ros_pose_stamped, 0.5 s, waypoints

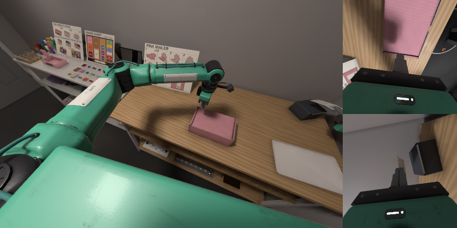R 756 -721 155, 98 -8 -18, -18 2 -98, 0. L 587 -32 159, 0 0 -100, -99 16 0, 0. Base. Camera 128 17 638, 60 17 -79, 27 -96 0
right_pose: {position: {x: 0.7559, y: -0.7206, z: 0.1554}, orientation: {x: -0.519, y: 0.566, z: -0.471, w: 0.434}}
right_gripper: {position: 0.0002}
left_pose: {position: {x: 0.5873, y: -0.0317, z: 0.1588}, orientation: {x: -0.649, y: 0.761, z: -0.002, w: 0.001}}
left_gripper: {position: 0.0000}
base: {forward: 0.0000, left: 0.0000, turn_left: 0.000}

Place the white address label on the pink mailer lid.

right_pose: {position: {x: 0.6814, y: -0.5417, z: 0.1560}, orientation: {x: -0.483, y: 0.604, z: -0.506, w: 0.382}}
right_gripper: {position: 0.0003}
left_pose: {position: {x: 0.5876, y: -0.0318, z: 0.1586}, orientation: {x: -0.649, y: 0.761, z: -0.003, w: 0.001}}
left_gripper: {position: 0.0012}
base: {forward: -0.0001, left: 0.0000, turn_left: 0.000}
